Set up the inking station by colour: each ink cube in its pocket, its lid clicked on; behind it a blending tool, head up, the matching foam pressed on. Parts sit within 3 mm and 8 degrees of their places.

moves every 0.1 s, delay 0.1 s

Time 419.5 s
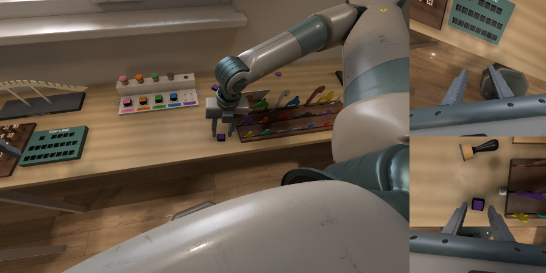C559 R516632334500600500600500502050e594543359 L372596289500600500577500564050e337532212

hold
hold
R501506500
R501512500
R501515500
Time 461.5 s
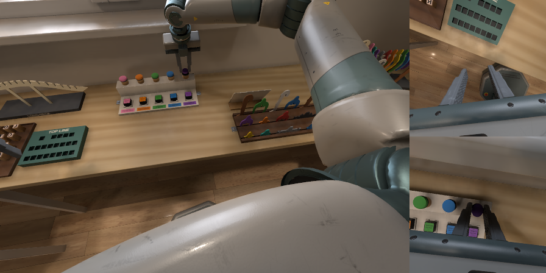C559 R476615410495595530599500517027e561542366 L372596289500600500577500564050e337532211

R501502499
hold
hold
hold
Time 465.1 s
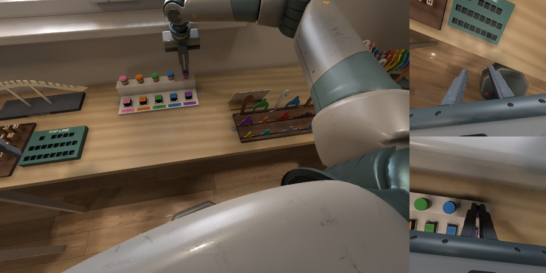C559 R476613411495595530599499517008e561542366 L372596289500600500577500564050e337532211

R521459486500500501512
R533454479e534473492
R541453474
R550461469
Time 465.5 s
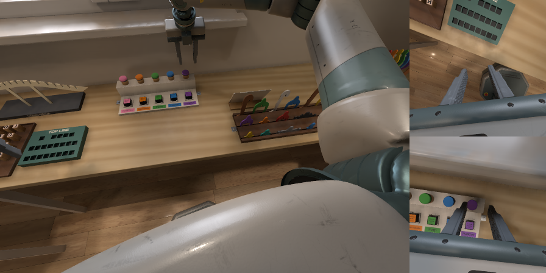C559 R482601407495595530599500517050e568535365 L372596289500600500577500564050e337532211

R556471465
R561484462
R562493461
R557500464499500499500
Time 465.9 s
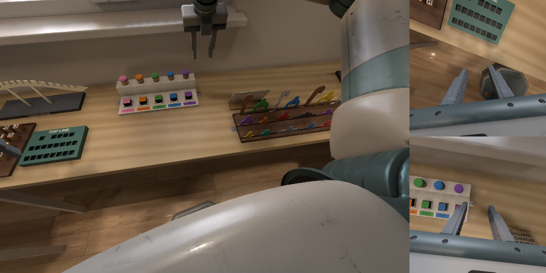C559 R499590397494595531599500517050e586529359 L372596289500600500577500564050e337532211

R548503470
R534506478
R522507485
R511505492
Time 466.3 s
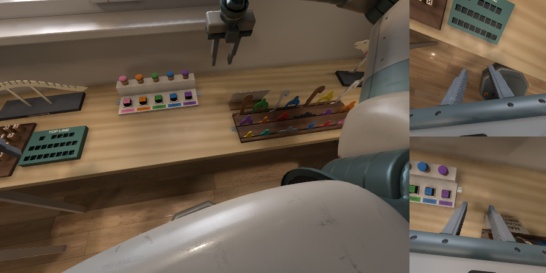C559 R515591387495595531598500517050e603531353 L372596289500600500577500564050e337532212

R505503496
hold
hold
hold
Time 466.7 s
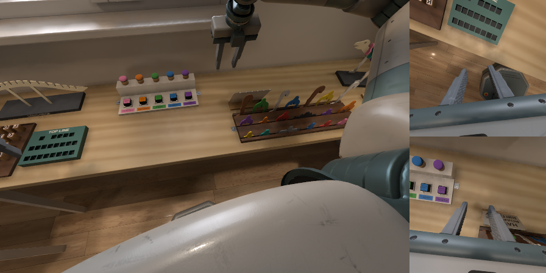C559 R518592385495595530598500517050e605532352 L372596289500600500577500564050e337532212

R501499499
hold
hold
hold
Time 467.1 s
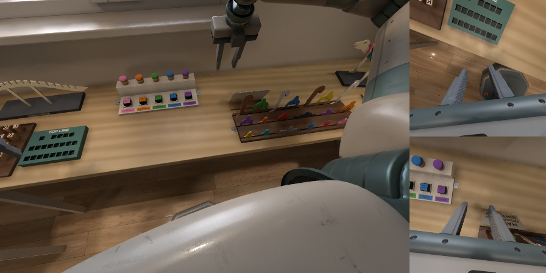C559 R518592385495595530599500517050e605532352 L372596289500600500577500564050e337532212

hold
hold
hold
hold
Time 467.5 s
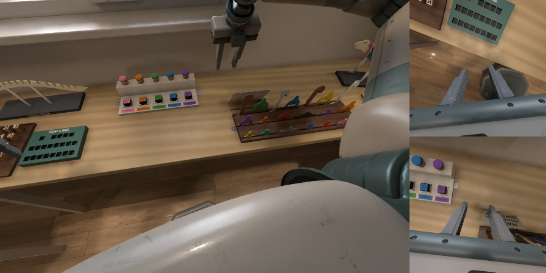C559 R518592385495595530599500517050e605532352 L372596289500600500577500564050e337532212

done
